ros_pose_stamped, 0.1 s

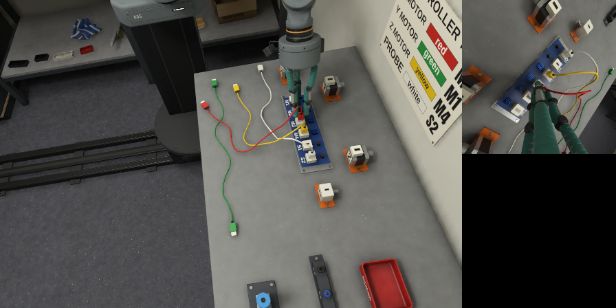R 541 406 53, 39 -1 -92, 92 1 39, 19. Camera 1068 222 774, -51 -3 -86, 13 99 -11
pose: {position: {x: 0.5415, y: 0.4061, z: 0.0532}, orientation: {x: 0.691, y: 0.695, z: 0.135, w: 0.143}}
gripper: {position: 0.0188}

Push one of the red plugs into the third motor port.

pose: {position: {x: 0.5414, y: 0.4061, z: 0.0482}, orientation: {x: 0.692, y: 0.695, z: 0.134, w: 0.143}}
gripper: {position: 0.0069}
